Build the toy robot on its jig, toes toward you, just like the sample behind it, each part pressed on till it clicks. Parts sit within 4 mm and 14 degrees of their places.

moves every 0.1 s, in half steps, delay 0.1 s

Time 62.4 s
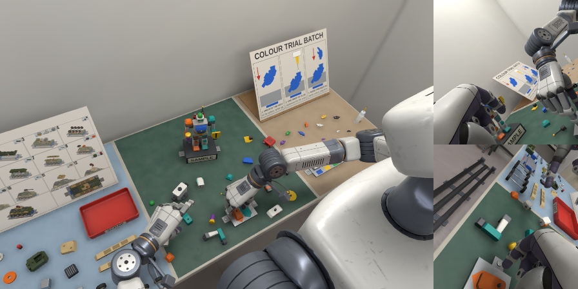C552 R528730359497600500412498453023t515520624i515573626m507543574r490540565l479539559e629673389 L486705341538574555458567439050t515498624i515410625m506456574r490460566l479461560e486680227

R539430528496502507500 L499504506490538506500t500493500i500506500
R562440544495502509500e579446519 L500504507491538507500t501481498i501518498m500500498r500500497l500500498
R577454555492502509500 L499504509491538507500t500501500i500501500m500500501r500500499l501500500
R584464562492502509500 L499504509491538507500t501486498i501514498m500500499r500500499l501500499
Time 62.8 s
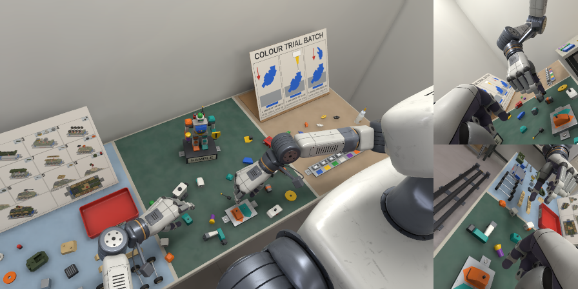C552 R536715365493600498412493453023t515520624i515573626m507543574r490540566l479539560e640665393 L486706342549579538440562449029t515484624i516424625m506456574r490460566l478461559e473679239

R586470563492502509500 L499504509493538508500t499505501i499493501m500500501r500500501l500500501
R588474564494502510500 L500506507493538508500r500500501
R583480561494502510500 L500506507493538508500
R574484555495502509500 L499506509495538509500
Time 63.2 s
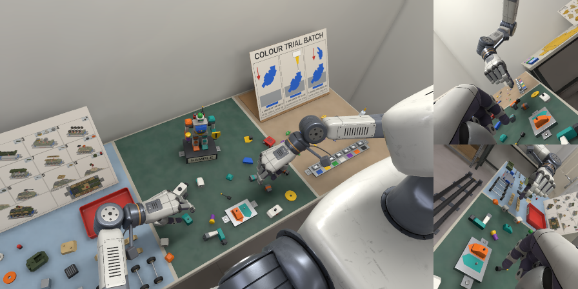C552 R554708378485599494412484455023t515520624i515573626m507543574r490540566l479539560e661652391 L486708343553583519424556465026t515481624i515425625m506456574r490460565l478461559e465678252

R565484550494502506500 L499506509495538509500i500499500
R553488540494502506500 L502506508495538509500
R544490531496502507500 L502506508497538510500
R531494523 L502506508498538511500e476478560
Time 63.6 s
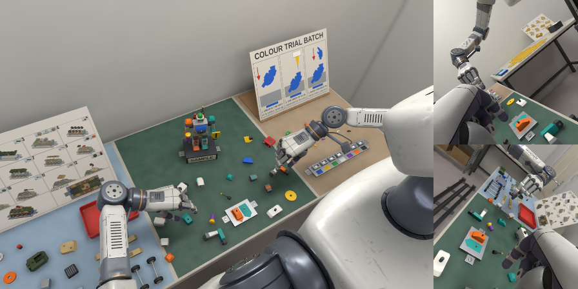C552 R568705388479597490412477458023t515520624i515573626m507543574r490540566l479539560e673643385 L486709344550586501414550486030t515484625i515422625m506456574r490460566l478461559e462677267

R521496515498500503500 L502506508498538511500e468466558
R509498508 L500506507498536511500e470462554
L500506507498538511500e476464556
L502506508498538511500e481464556
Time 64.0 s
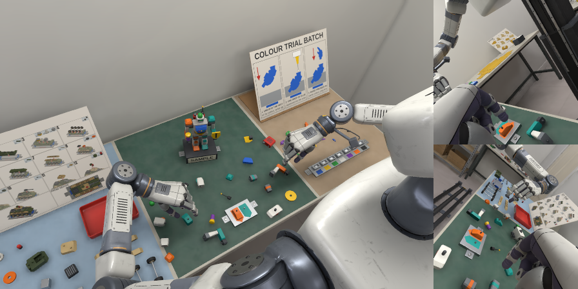C552 R572704392476596489413474459023t515520624i515573626m507543574r490540566l479539560e677640383 L486711345542590487410543511030t515484625i515422625m506456574r490460566l478461559e457671279

L503506506501538510500e486466555
L503506506501538510500e488464551
L503506506501538510500e490462552
L503506506504536509500e492464549
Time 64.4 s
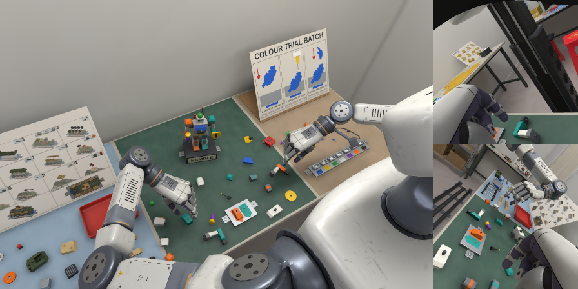C552 R572704392476597489413474458023t515520624i515573626m507543574r490540566l479539560e677640383 L486712346529593477414536536030t515484625i515422625m506456574r490460566l478461559e453664291

L504506505504536509500e496464546
L504508505504538509500e498464547
L503508506505538508500e499462548
L503506506505538508500e501462545
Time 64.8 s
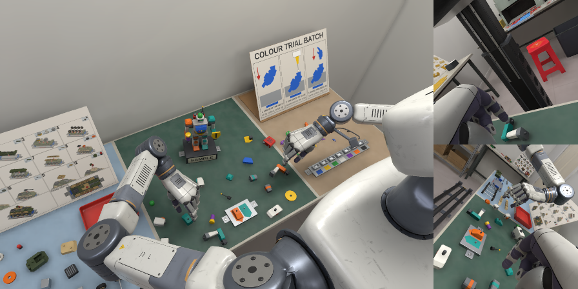C552 R572704392476597489413474458023t515520624i515573626m507543574r490540566l479539560e676640383 L486714347516595473425529559030t515484625i515422625m506456574r490460566l478461559e452656301

L502506504507538509500e502460543
L502508504507538509500e503460541
L502506504508538507500e506464541
L504506505507536504500e507468535
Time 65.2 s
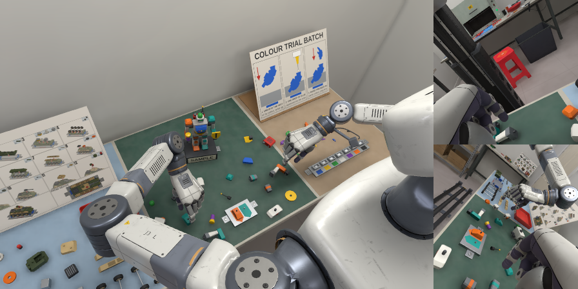C552 R572704392476597489413474458023t515520624i515573626m507543574r490540566l479539560e676640383 L486716348502597475444522580030t515484625i515422625m506456574r490460566l478461559e452648311

L503506502509536505500e507466532
L502508501509538505500
L501508503509538505500
L502508504509538505500
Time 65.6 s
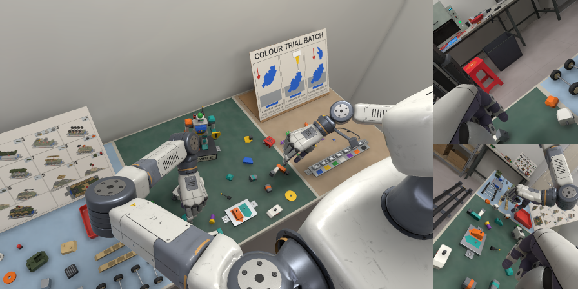C552 R572704392476597489413474458023t515520624i515573626m507543574r490540566l479539560e677640383 L486717349493598481467515593030t515484625i515422625m506456574r490460566l478461559e454641317

L502506504510538503500e505488512
L502506501508538502500
L502506501508536502500
L502508501511536502500
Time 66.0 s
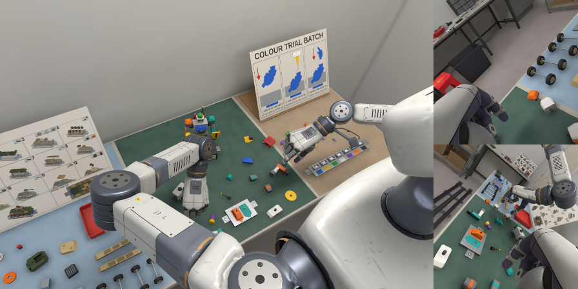C552 R572704392476597489413474458023t515520624i515573626m507543574r490540566l479539560e677640383 L486719350486599491495508600030t515484625i515422625m506456574r490460566l478461559e455640320

L501508503511538502500
L499508502509538501500
L500508500508538498500
L500510500508538498500
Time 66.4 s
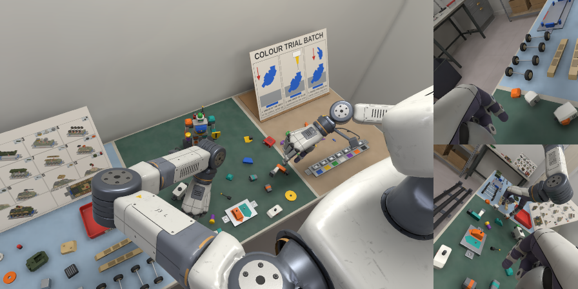C552 R572704392476597489413474458023t515520624i515573626m507543574r490540566l479539560e677640383 L486720351484599502523501597030t515484625i515422625m506456574r490460566l478461559e455638321

L499508502510538499500e496486500
L499508502511536497500
L499508502509536496500
L499510502508538495500
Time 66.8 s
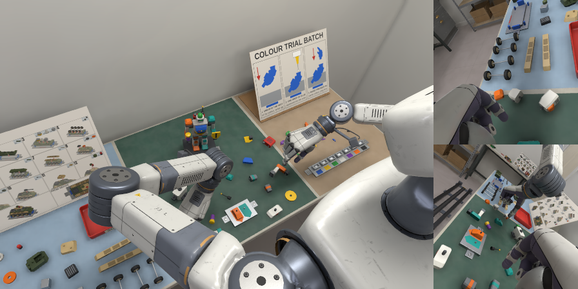C552 R572704392476597489413474458023t515520624i515573626m507543574r490540566l479539560e677640383 L486722351488598514549494587030t515484625i515422625m506456574r490460566l478461559e454636320

L497512501508538495500
L497516501508536495500
L499520502508532495500
L500522500505520496500
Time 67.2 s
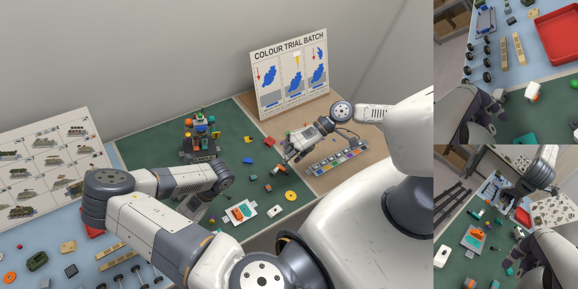C552 R572704392476597489413474458023t515520624i515573626m507543574r490540566l479539560e677640383 L486725352496598521571487570030t515484625i515422625m506456574r490460566l478461559e452635318

L498522499
L498514499
hold
hold
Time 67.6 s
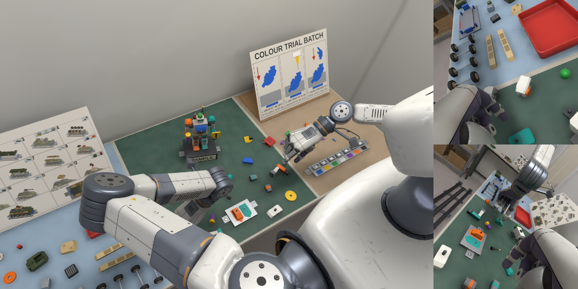C552 R572704392476597489413474458023t515520624i515573626m507543574r490540566l479539560e677640383 L486729352500597523576485563030t515484625i515422625m506456574r490460566l478461559e452636317

L502520501t500494500i500505500
L504538500500502500500
L503538499t500494500i500505500
L502528501t500495500i500505500
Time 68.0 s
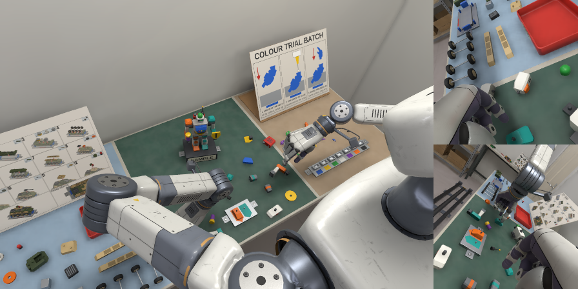C552 R572704392476597489413474458023t515520624i515573626m507543574r490540566l479539560e677640383 L487733352500597523577485563024t515480625i515425625m506456574r490460566l478461559e453639317

L500518500t500495500i500505500
L500510500t500495500i500505500
L500504500t500494500i500505500
Lt500494500i500505500
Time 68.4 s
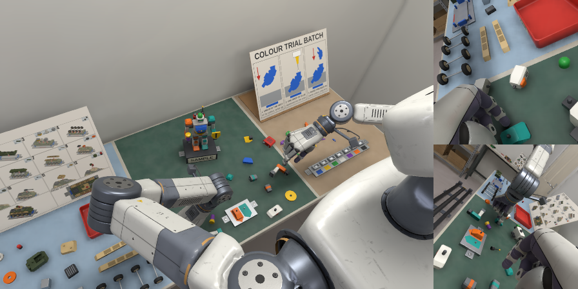C552 R572704392476597489413474458023t515520624i515573626m507543574r490540566l479539560e676640383 L487737352500597523577485562016t515475625i515430626m506456574r490460566l478461559e454641318

Lt500494500i500506500
Lt500494500i500507500
Lt500496499i500507499
Lt501492497i501510497
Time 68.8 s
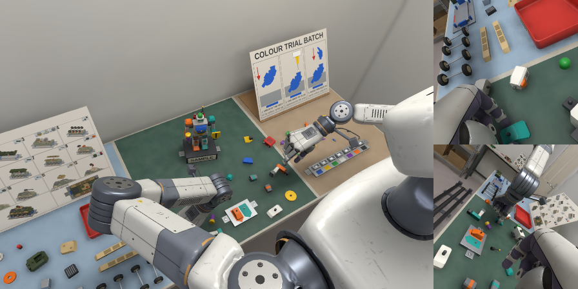C552 R572704392476597489413474458023t515520624i515573626m507543574r490540566l479539560e676640383 L486737352500597523577485562009t515468625i515432626m506456574r490460566l478461559e454641318

Lt502479492i503523492m500500497r500500498l501500498
Lt504466485i506533485r500500497
Lt504464483i507535483m500500497l501500497
Lm500500497r500500497
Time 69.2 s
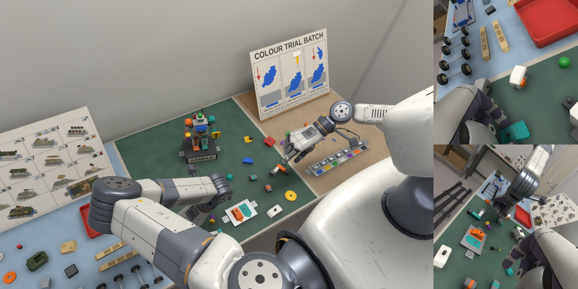C552 R572704392476597489413474458023t515520624i515573626m507543574r490540566l479539560e677640383 L487737352500597523577485562006t515467624i515435625m506456572r490460564l479461558e454641318

L500500500m500500497r500500497l501500498
L500490500m500500497l500500498
L502476501501498498500m500500497r500500497l500500498
L502460501500494500500t503472488i505528488m500500497l500500498
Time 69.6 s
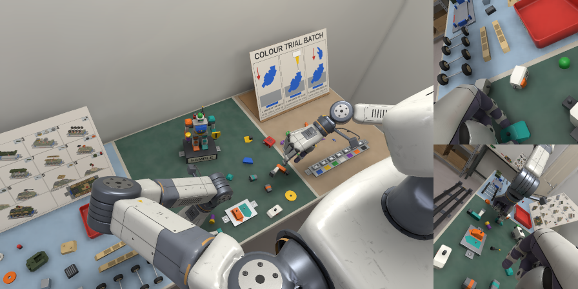C552 R572704392476597489413474458023t515520624i515573626m507543574r490540566l479539560e677640383 L487737352500597523577485562006t515466624i515436625m506456568r490460561l479460555e454641318

L504450500500488500500t502480493i503521493m500500497r500499497l500499498
L512456503500476500500t502484495i503517495m500500497r500499497l500499498
L516470505500466500500m500500497l500499498
L519484507500462500500t502480493i504521493m500499498r500499499
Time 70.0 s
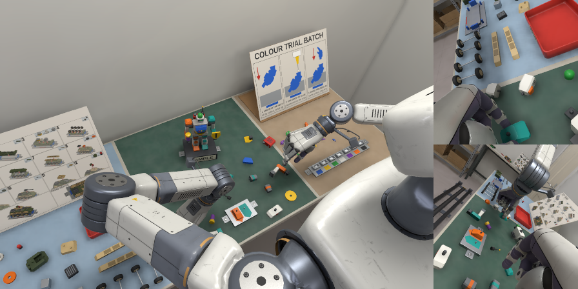C552 R572704392476597489413474458023t515520624i515573626m507543574r490540566l479539560e677640383 L488727352498597524570484569006t515467624i515435626m506456565r490459558l478460553e452637317

L522488506500462500500t502483494i502517494l500499499
L520492505500462500500r499498499
L520494505500462500500
L522494506500462500500
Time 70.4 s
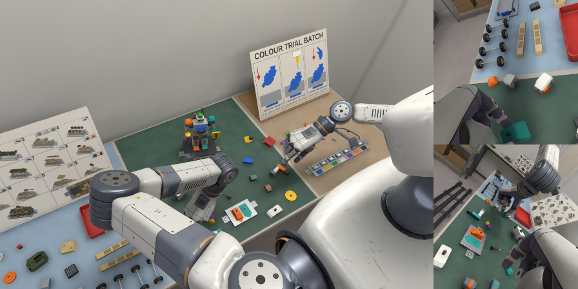C552 R572704392476597489413474458023t515520624i515573626m507543574r490540566l479539560e677640383 L492724353492597522548484586007t515467624i516435626m506455563r490458556l478458551e455639319

L524494507500462500500
L524496507500462500500e510506511
L522498506500462500500
L524496507500462500500
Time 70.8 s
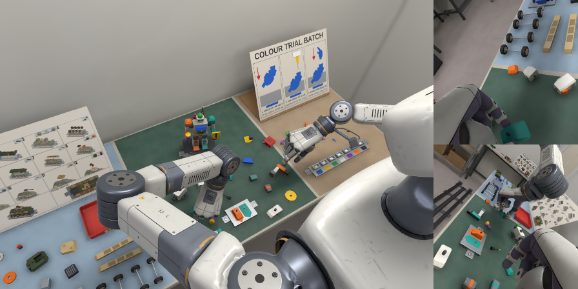C552 R572704392476597489413474458023t515520624i515573626m507543574r490540566l479539560e677640383 L497723355485597519522485596007t515467624i515435625m506455563r490457556l478458551e457641321

L524498507500462500500
L524498507501462498500
L524498507501462498500
L524498507500462500500
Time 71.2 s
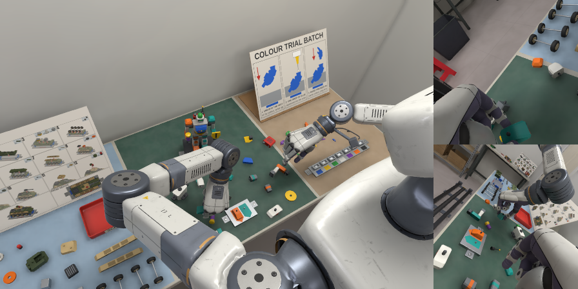C552 R572704392476597489413474458023t515520624i515573626m507543574r490540566l479539560e677640383 L502723356481597514493484599007t515467624i515435625m506455563r490457556l478458551e459644323

L525498508500462500500
L524500507500462500500
L524500507501464498500
L524500507503462499500
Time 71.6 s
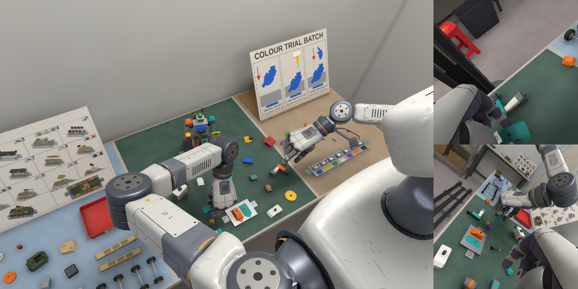C552 R572704392476597489413474458023t515520624i515573626m507543574r490540566l479539560e677640383 L507722357477597508466485593007t515467624i515435625m506455563r490457556l478458551e461647323

L524498507502462501500e501504498
L524500507500462500500
L525500508500462500500
L524500507500462500500
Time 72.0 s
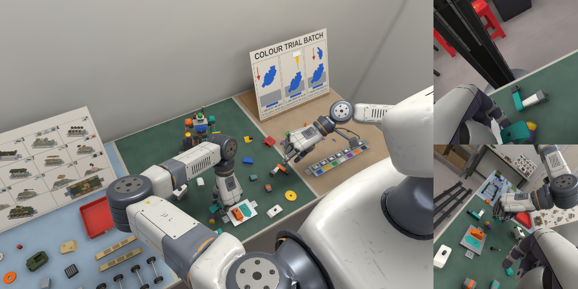C552 R572704392476597489413474458023t515520624i515573626m507543574r490540566l479539560e677640383 L512722359476597502442484579007t515467624i515435625m506455563r490457556l478458551e461649322

L524500507501462498500
L522500506501462498500
L522502506500462500500
L523500509500462500500
